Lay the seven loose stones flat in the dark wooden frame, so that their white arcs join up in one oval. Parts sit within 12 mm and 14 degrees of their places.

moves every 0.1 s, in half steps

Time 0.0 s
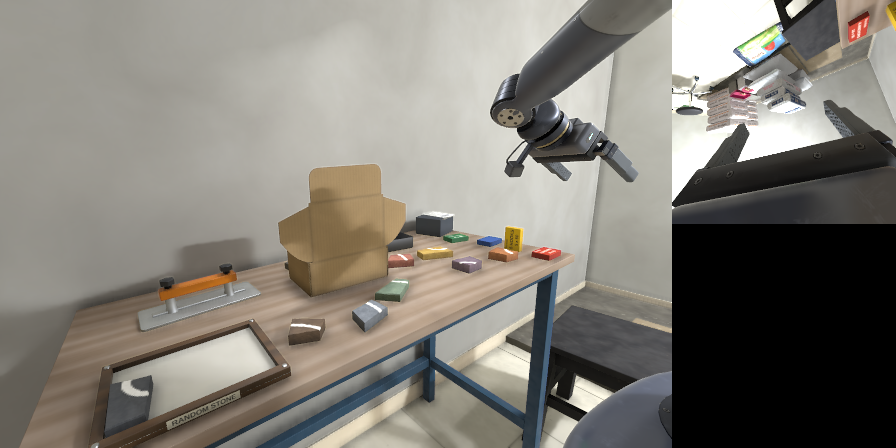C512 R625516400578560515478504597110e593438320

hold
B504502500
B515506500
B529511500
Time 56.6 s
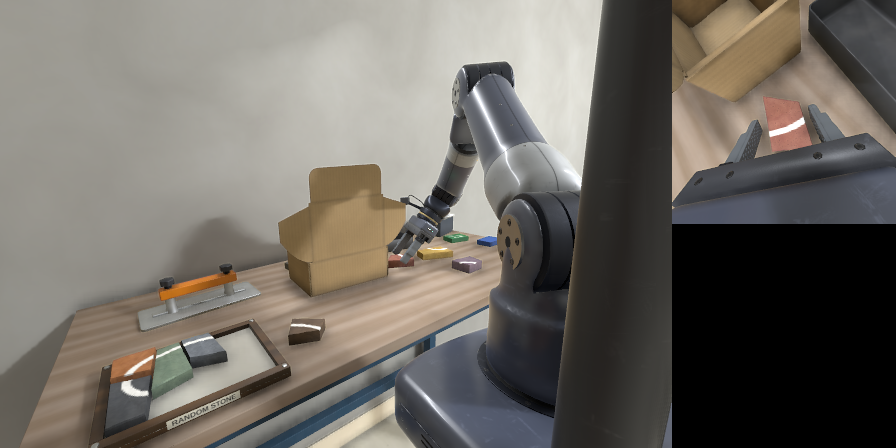C512 R542576468439579494490499599069e571473409

hold
R501498498500502500460
R501498498500502500460
R501500498500500500460
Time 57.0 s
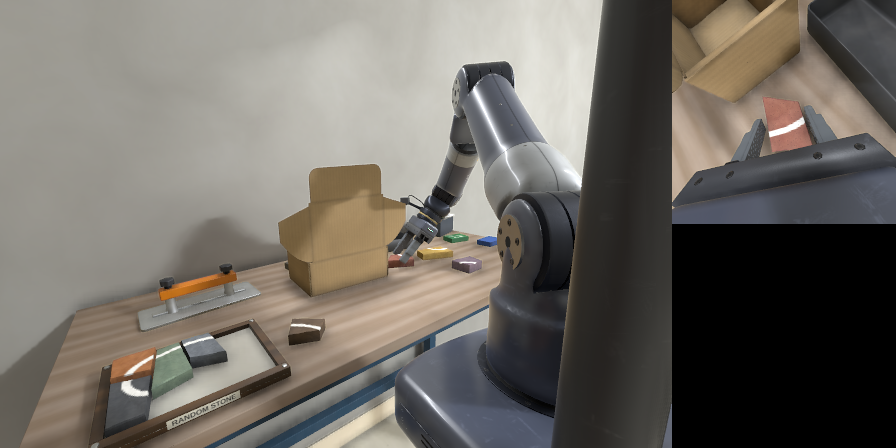C512 R542576468439579495490499600059e571473409

R501500498500500500460
R499500497500500500490
R499500497500500500490
R499498497500500500490
R501492498
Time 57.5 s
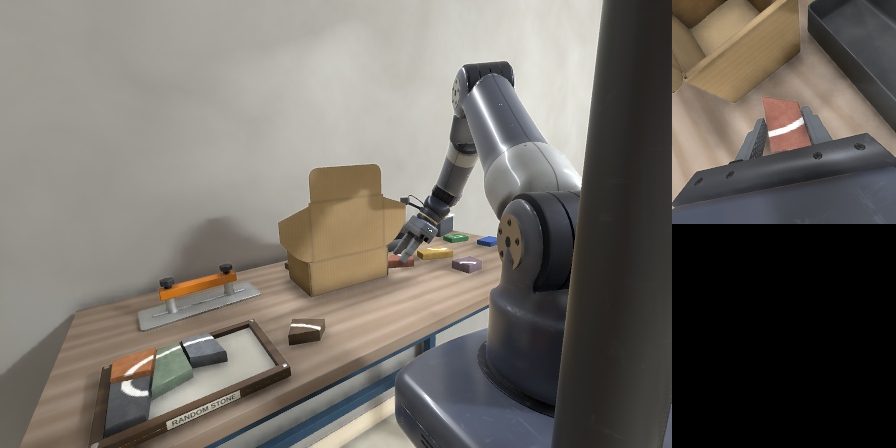C512 R542575468439579495490499600052e571473409

R503480499
R516462504
R532448506
R545438505500506500500
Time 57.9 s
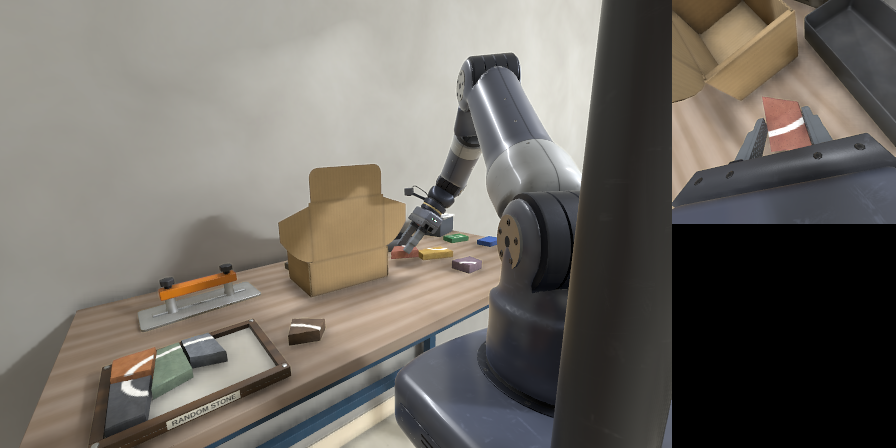C512 R546567469439579495491499600052e573470406

R553436501500514500500
R545452496500512500500
R528472494500508500500
R515486495
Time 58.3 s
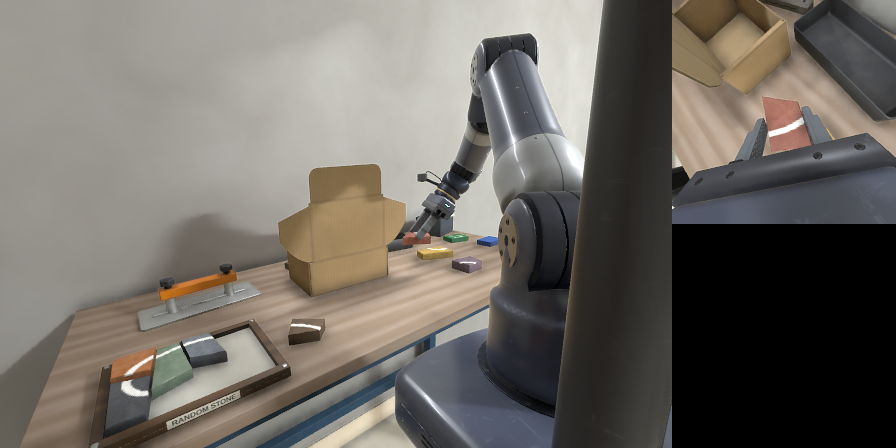C512 R555559469439579500499499600052e577465401

hold
hold
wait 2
R511490494502504501500
R525480484502510501500
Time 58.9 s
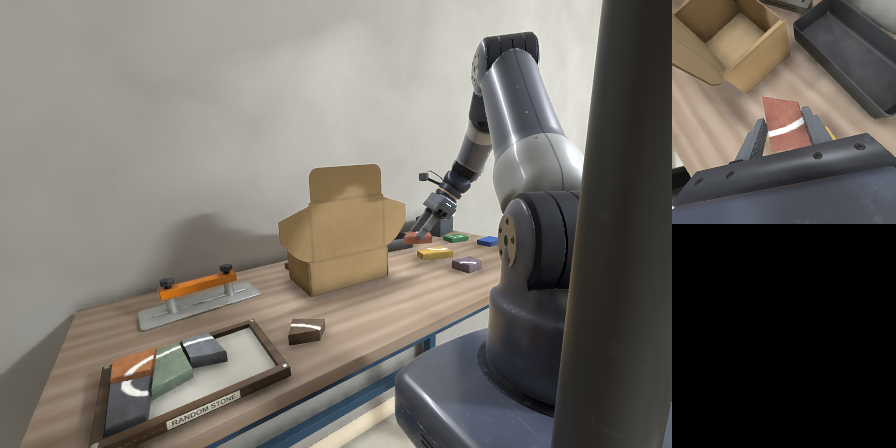C512 R556558468439579501500499600052e577464400

R543468465500516500500
R551464445500520500500
R535460426500524500500
R509460411500526500500
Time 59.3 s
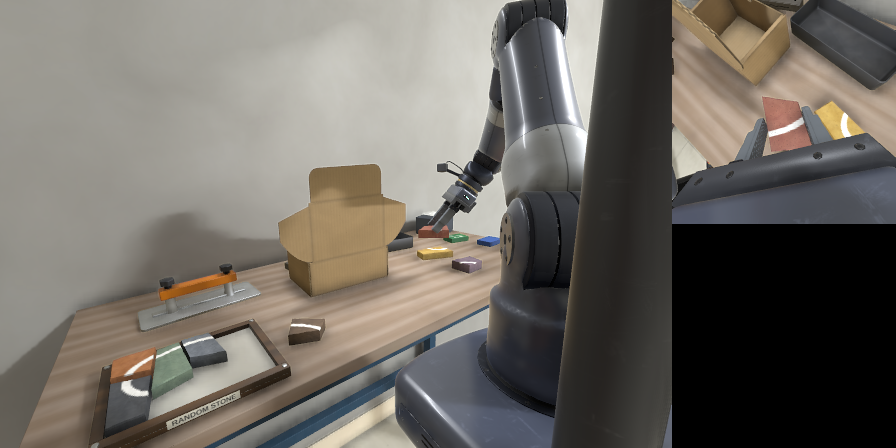C512 R565551457439579510515499599052e580454387

R477464410498524499500
R454468415497524497500
R435474425498524495500
R424478432498526495500
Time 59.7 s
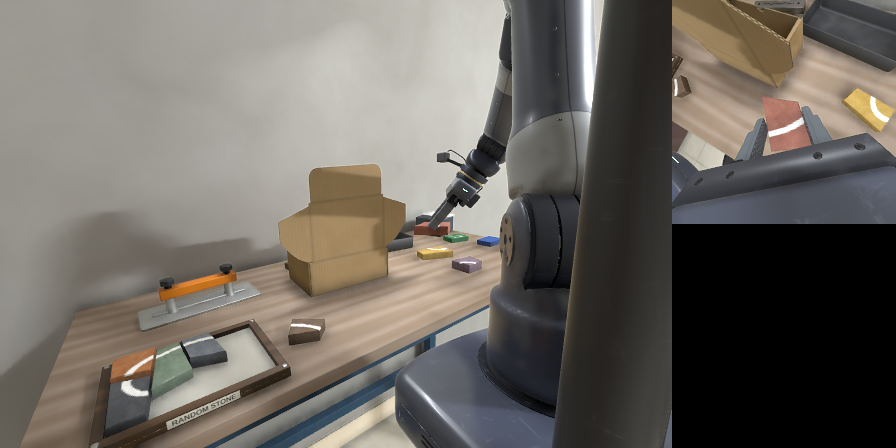C512 R556545439444580521534499594052e572442366

R421482439498526495500
R419482443496524494500
R420484447495524496500
R424486453497522497500
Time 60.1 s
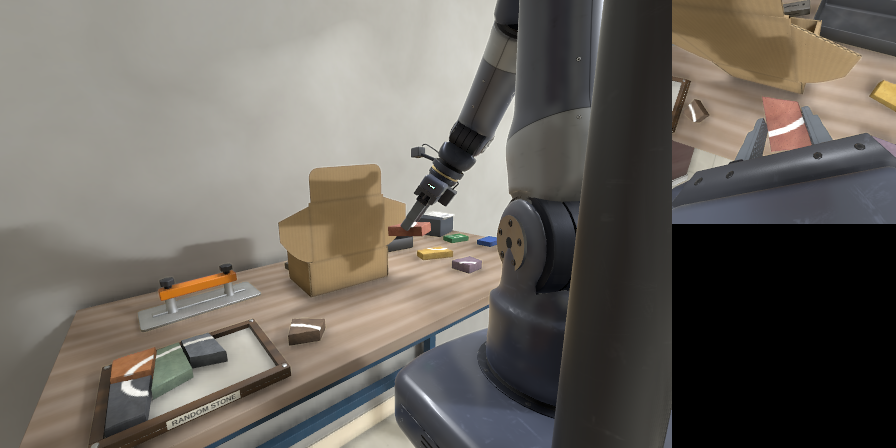C512 R538541427453583529552499586052e564437347

R430488460497520497500
R437488465497518497500
R444490467497516497500
R450492470496516499500
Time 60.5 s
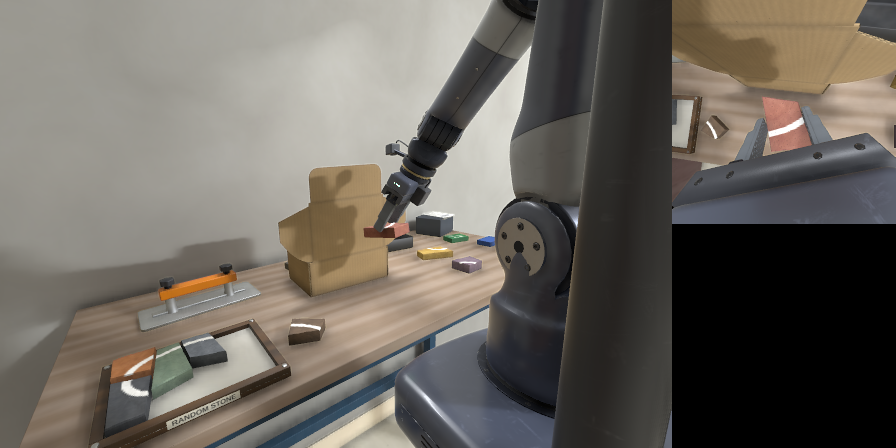C512 R523539419460585534563499578052e564436335

R455494472498514499500
R457496473498512499500
R461498472498512499500
R463500473498512499500
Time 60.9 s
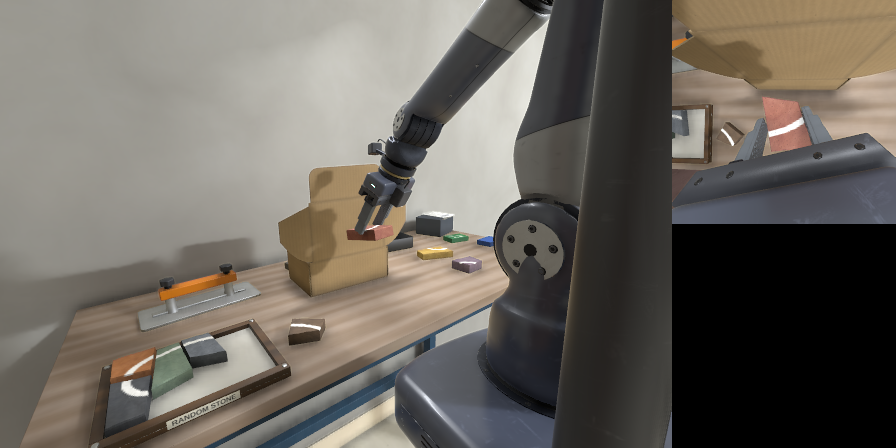C512 R514539412464586537571499571052e565436332

R463500473497512501500
R463500473499512502500
R460502470500510500500
R454504463500506500500
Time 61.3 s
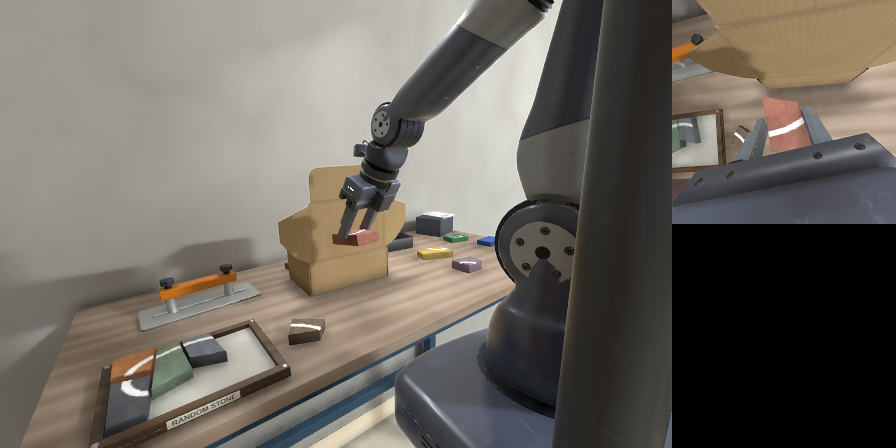C512 R505539406467586539576499565052e566436333

R449506459
R446508456
R447510454501500503500
R449512454502500505500
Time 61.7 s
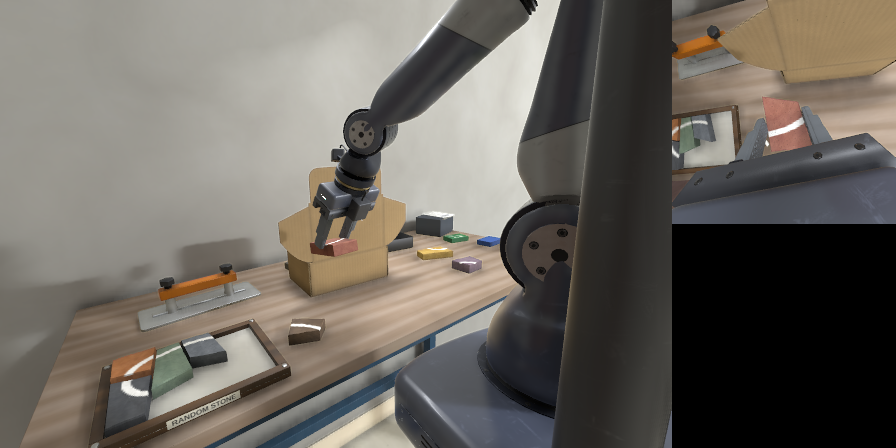C512 R493541397467586540577499564052e564436335

R454516454
R455516455501500503500
R455516455503500503500
R455518455505502504500
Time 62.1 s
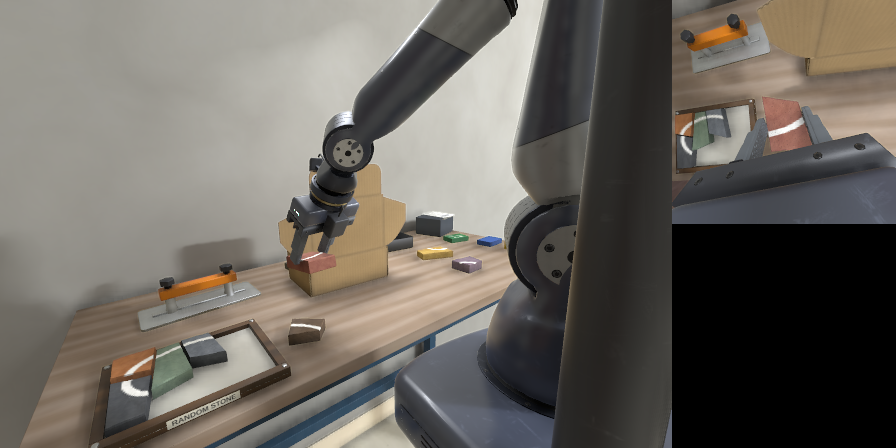C512 R483545387465584542576500564052e558436338

R454520452504502506500
R453522450504500506500
R449524444504500506500
R440526438505500504500
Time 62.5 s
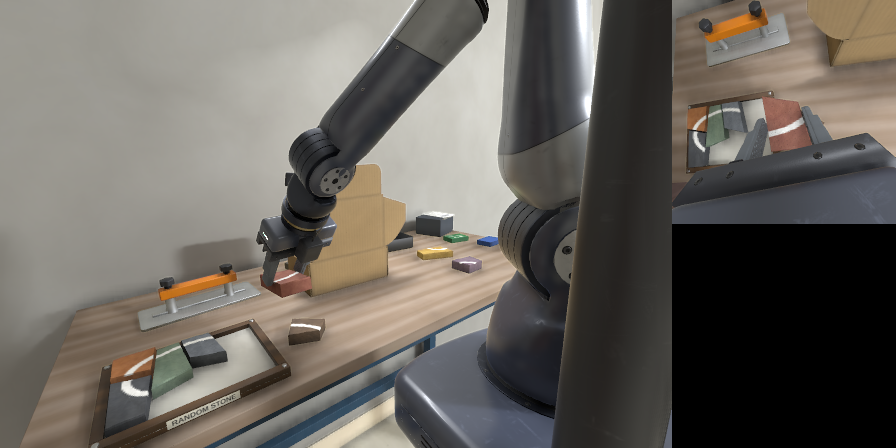C512 R472550375463581545577500564052e546438339

R436530432505500504500
R434534432502500505500
R438538433502500505500
R443540437
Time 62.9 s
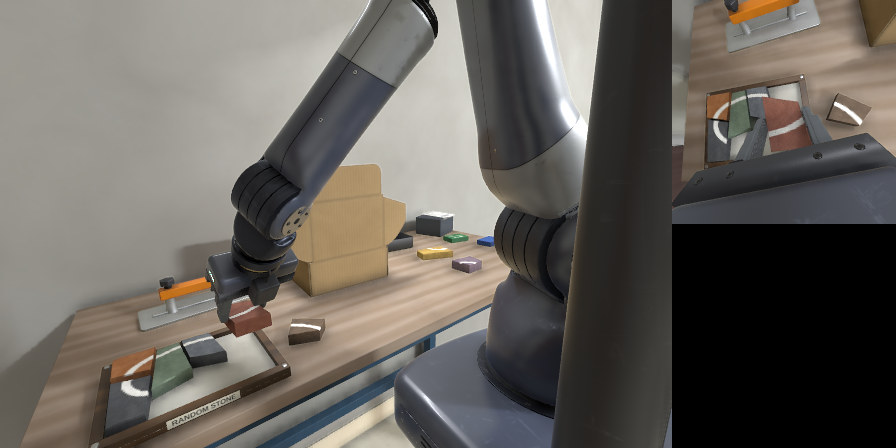C512 R459557362461579547577500564052e529443334

R457540451
R473534470
R487524484
R496514494
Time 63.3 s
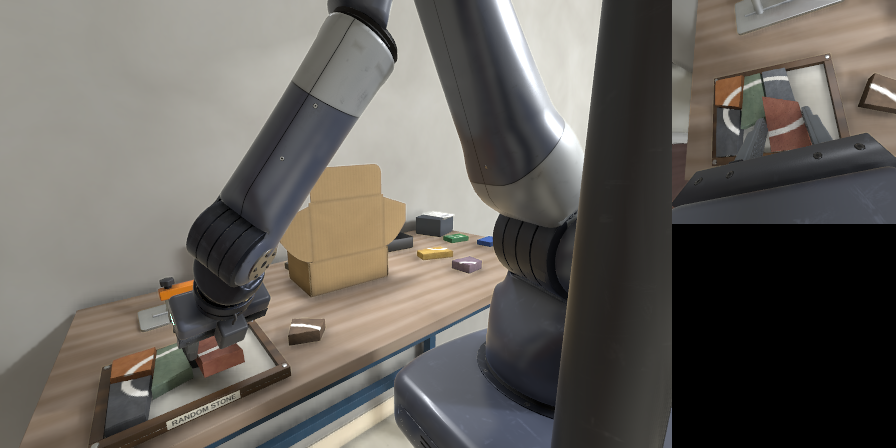C512 R450566352460579547577501564052e518449330

hold
hold
hold
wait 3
R504498501
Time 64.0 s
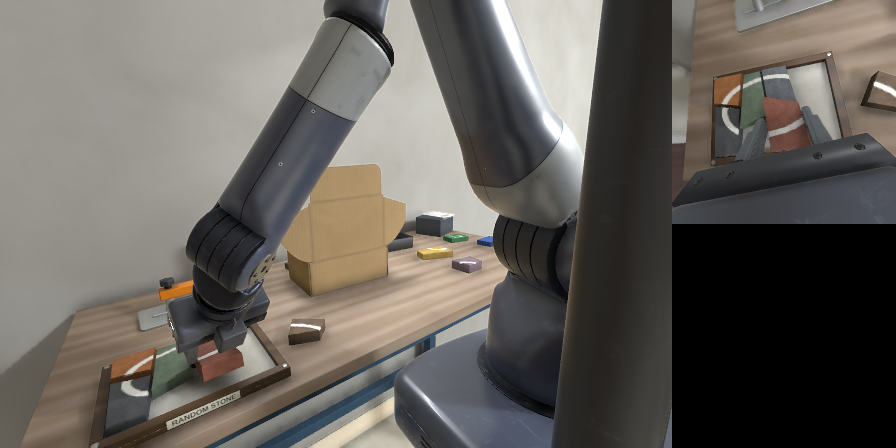C512 R449567352460579547577501564052e517449330

hold
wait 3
R503500499
R503502499500498500500
R503506499
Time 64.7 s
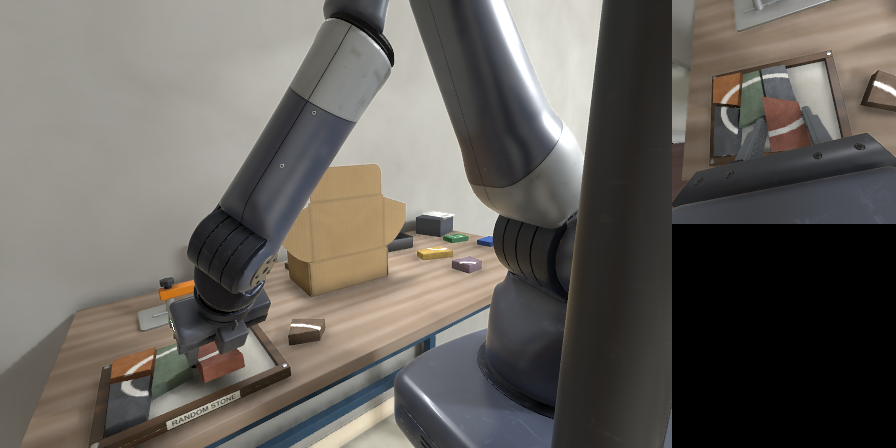C512 R450568352460579547577501564052e517449330

R504508501
R502508501
R502508501
R503508499
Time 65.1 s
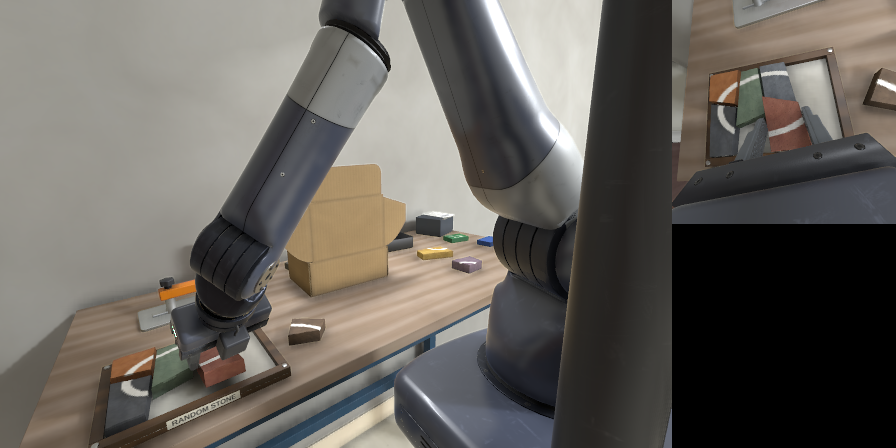C512 R450570352460579547576501565052e515450330

R503508499
R502508501
R502508501
R502508501
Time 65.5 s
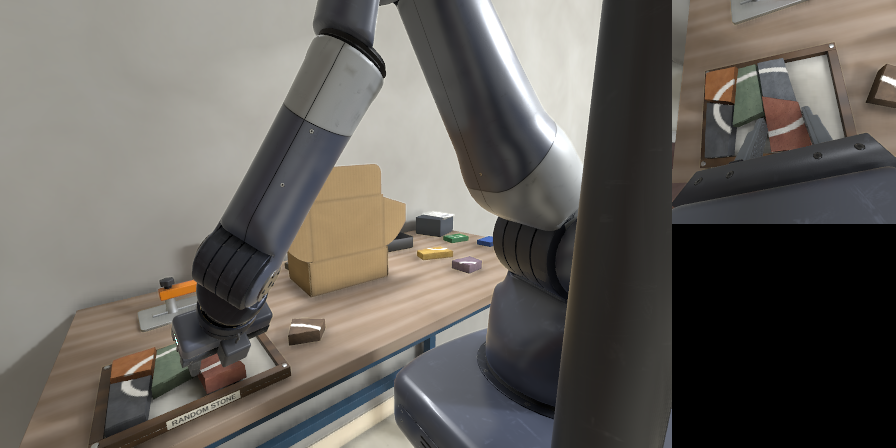C512 R450572352460579547576501565052e513452330

R502508501
R502506501
hold
R503500499500500500500
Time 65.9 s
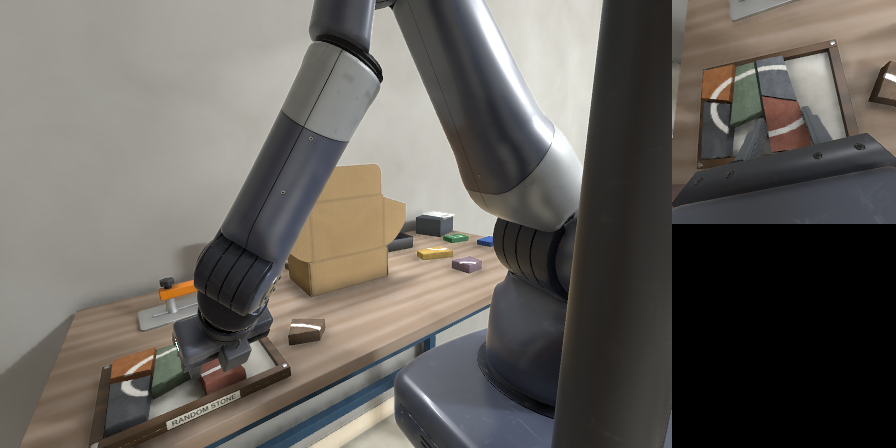C512 R450573352460579547576501565052e512452329

hold
hold
hold
R502498501
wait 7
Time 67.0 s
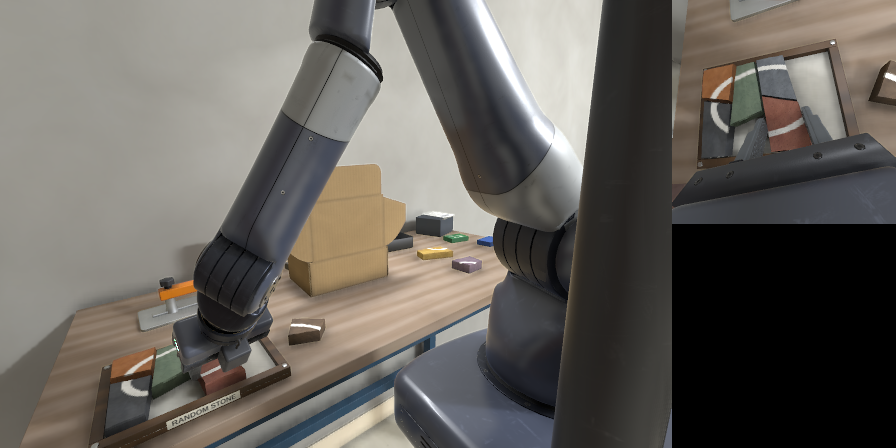C512 R450573352460579547576501565052e512452329

R502498501500500500510
R502498501500500500504
hold
R502494501
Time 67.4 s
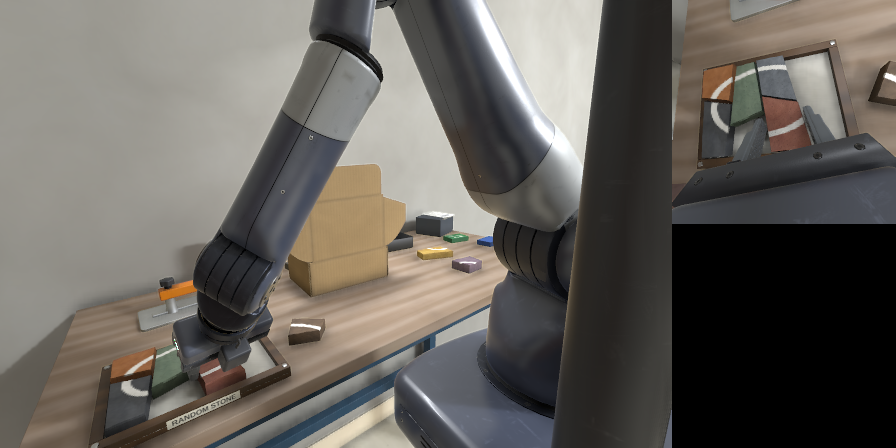C512 R450573352460579547576501565056e512452329

R503482503
R510460508
R521442519
R541436537
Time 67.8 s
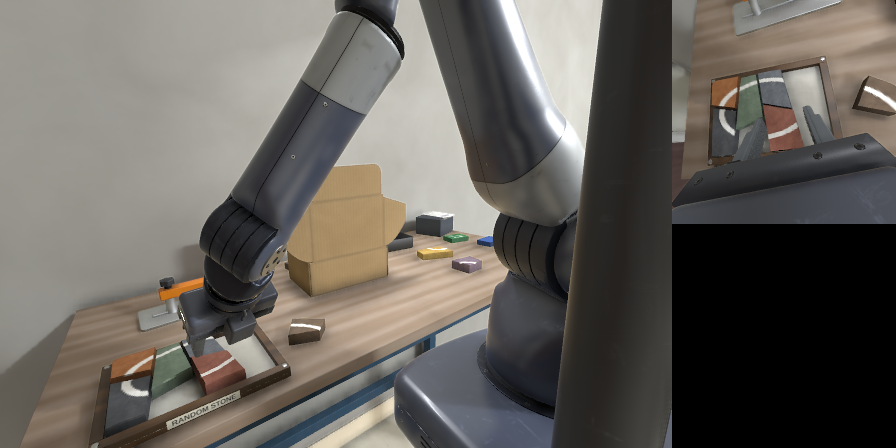C512 R453564355459579547576501565056e520447331

R558440555500500500540
R569448565500502500540
R573454571500504500540
R575460572498508499540
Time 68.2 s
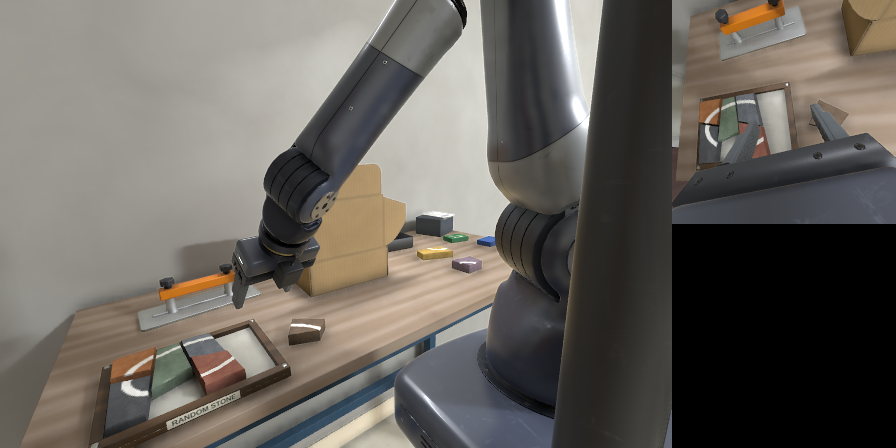C512 R468553369460579547577501563080e539439337

R576464570497510497535
R577464573497512497500
R574466570497510497500
R570470564495510496500
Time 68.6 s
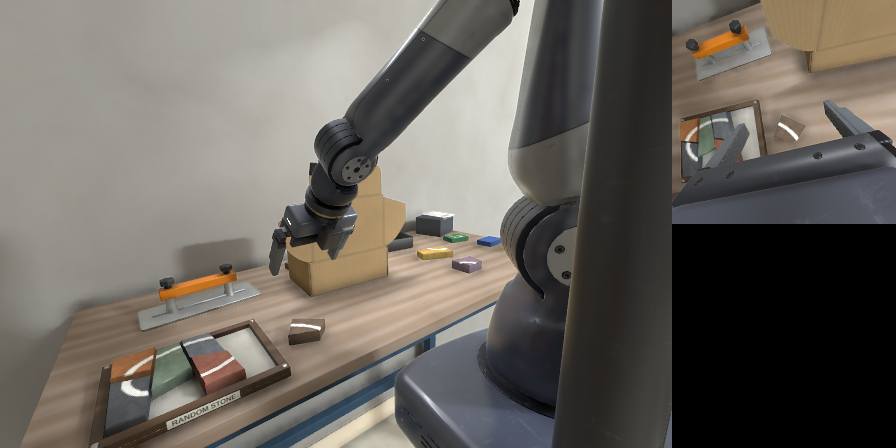C512 R482546383465580548581501558110e557436338

R567474560495510496500
R567476558495510496500
R566480556496508494500
R568484557496508494500
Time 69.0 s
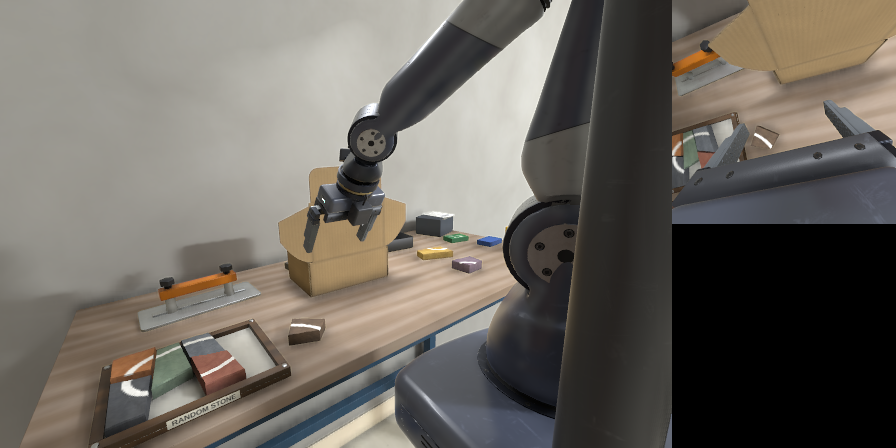C512 R498541397471584547586501552110e567436334

R571488560495510496500
R576490559497510497500
R579494561497510497500
R583500562497510497500
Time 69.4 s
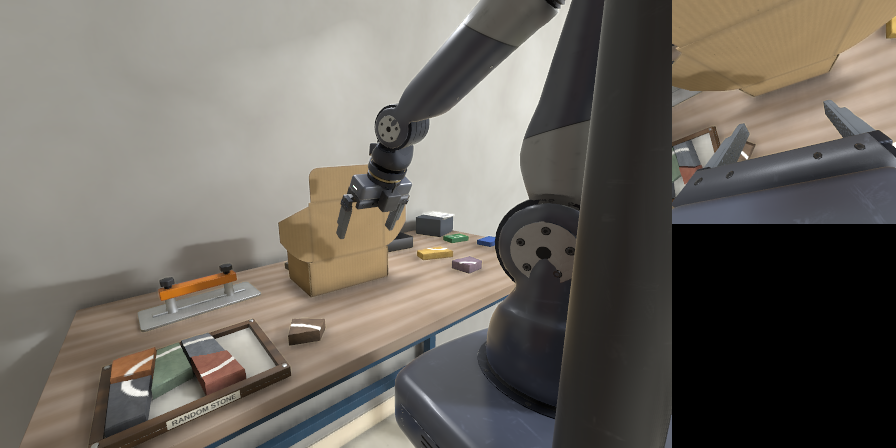C512 R515539410476586546589501545110e568436330

R589504565499510497500
R591508563501510498500
R592512562501510498500
R594516562503512499500
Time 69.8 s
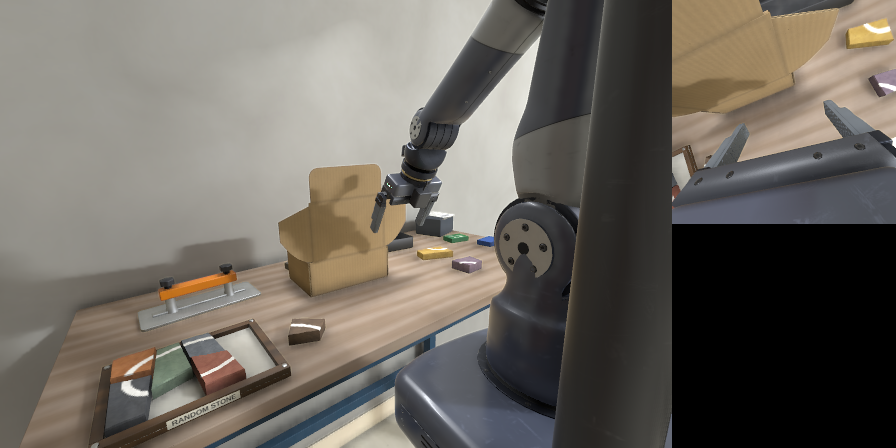C512 R532540422480586547592500539110e564436333

R592518562504512501500
R592516562506510500500
R593516564506510500500
R590518567508510501500
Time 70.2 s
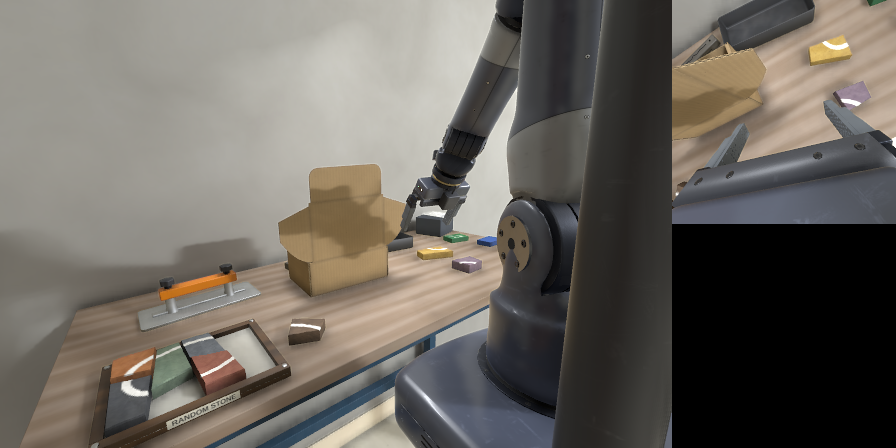C512 R555544438483583552595500530110e564437344

R585522568508510501500
R581526572508508501500
R573530578508504501500
R555536584506502500500
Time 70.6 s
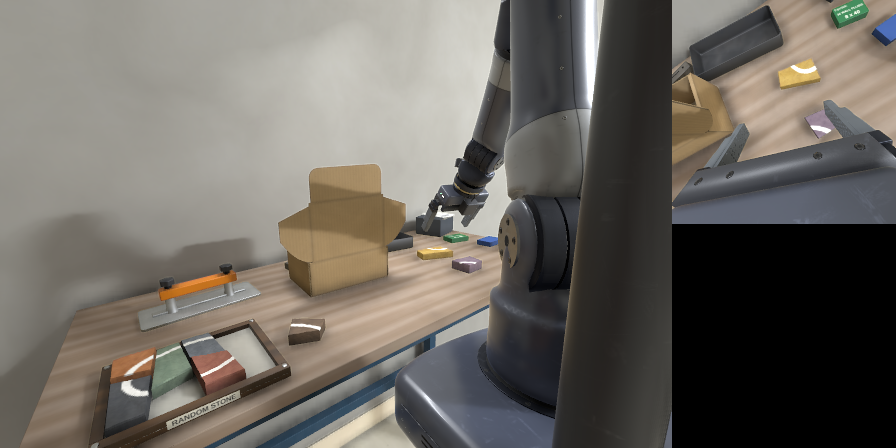C512 R572550454484580558597500526110e569440362

R536542589506500500500
R516550590
R502552584
R492546565503500499500
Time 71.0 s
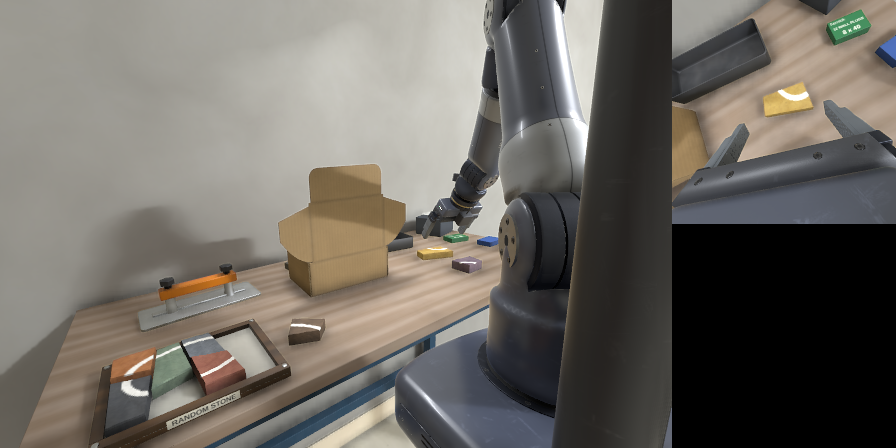C512 R575561473484579560597500526110e573449382

R489538545
R492524525
R496512511
hold
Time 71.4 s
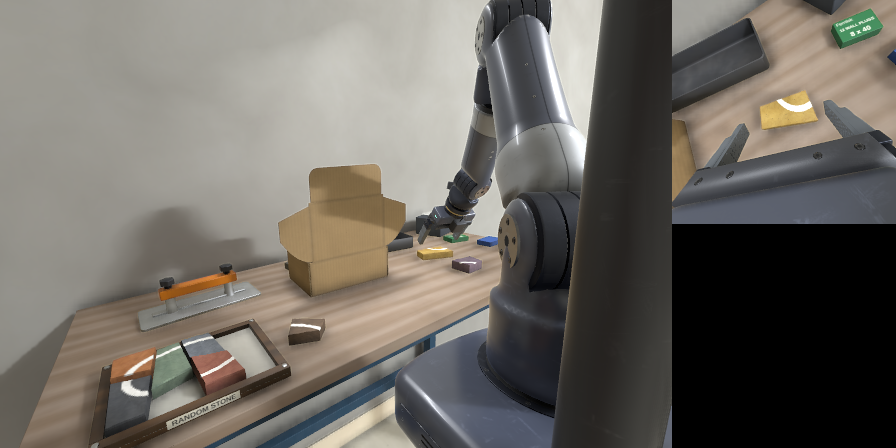C512 R574565478484578560597499526110e574454389

R498500499
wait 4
R499498497
hold
hold
R498500499
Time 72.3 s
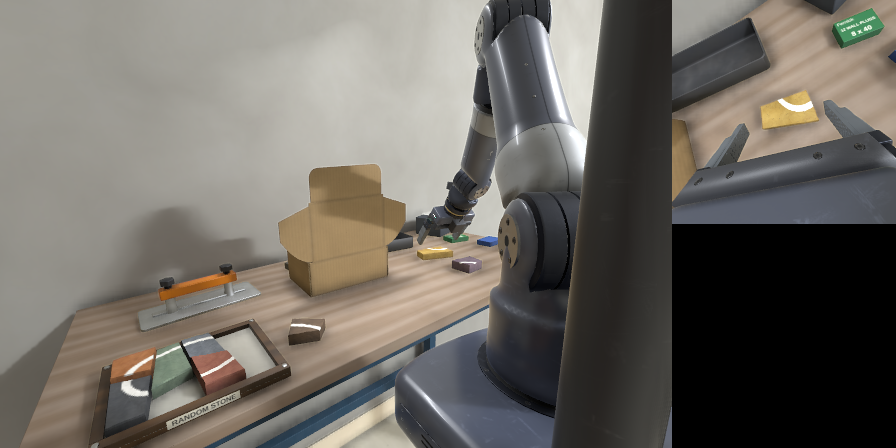C512 R574565478484578560597499526110e573454390

R498508506
R497518514
R494528521
R492534527
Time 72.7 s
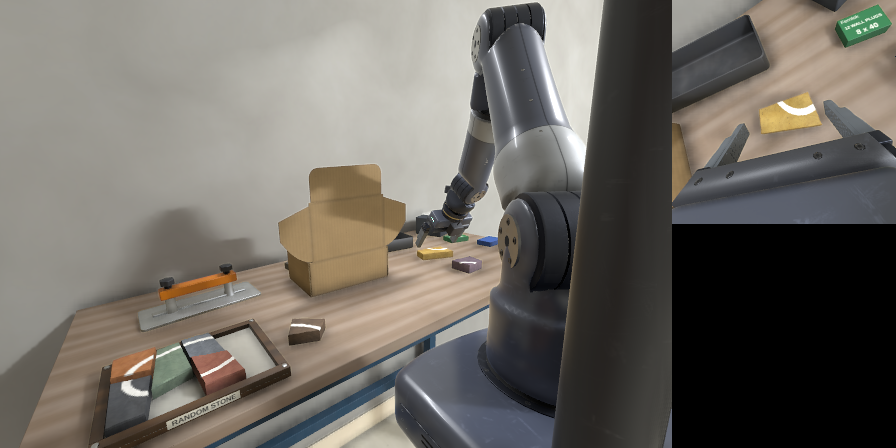C512 R573569480484578560597499526110e573457393

R492534527
R494528521
R497518514
R499510508
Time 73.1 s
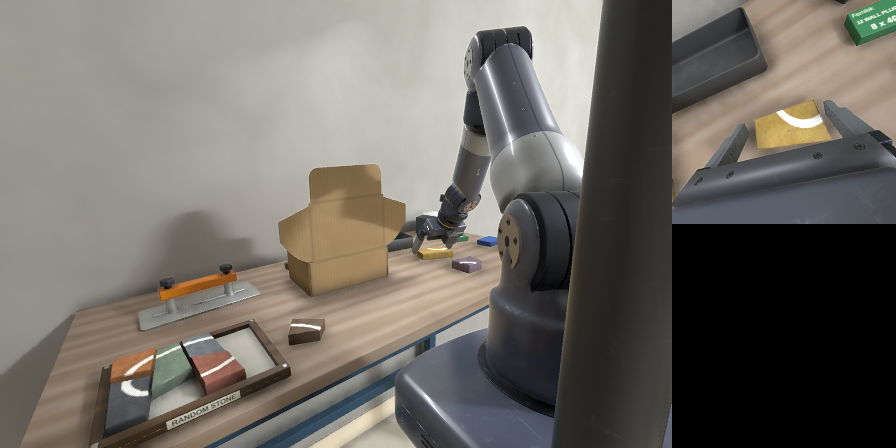C512 R571576486484578560597499526110e573463399

R499504502
hold
hold
R501498498500500500460
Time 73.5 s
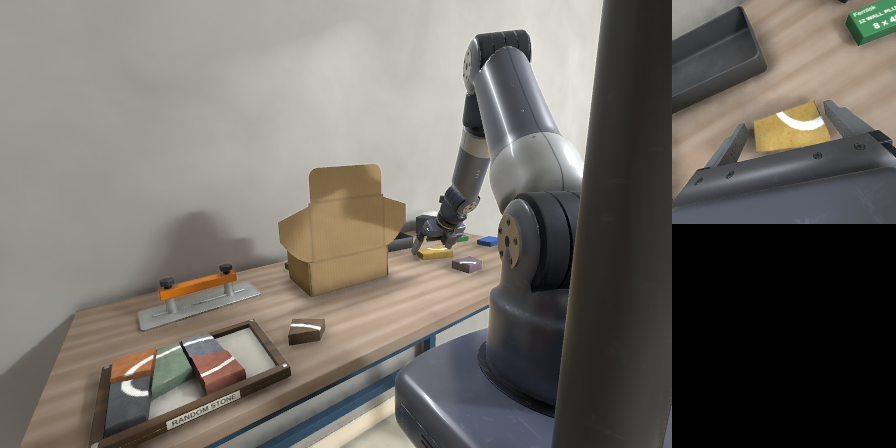C512 R571576486484578560597499526109e573463400

R500498500499500502460
R500498500500500500460
R501498498500500500460
R499500497500500500490
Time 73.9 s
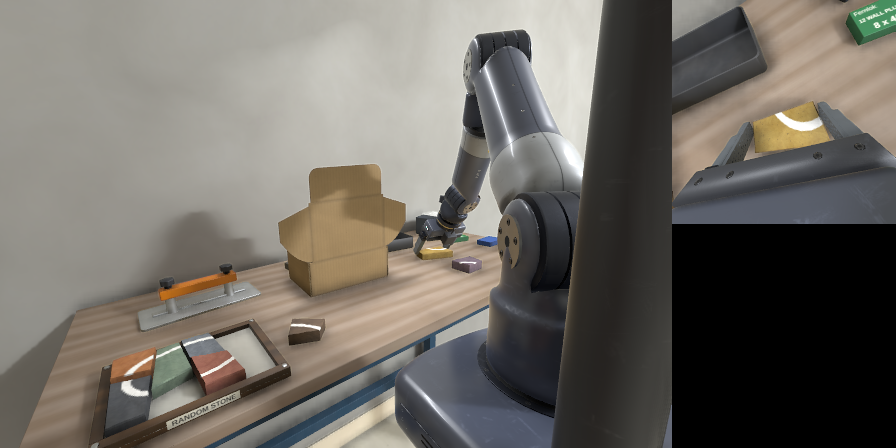C512 R571576486484578560597500526095e573463400

R501500498500500500490
R501494498500500500490
R501488498
R501472492
R504456480
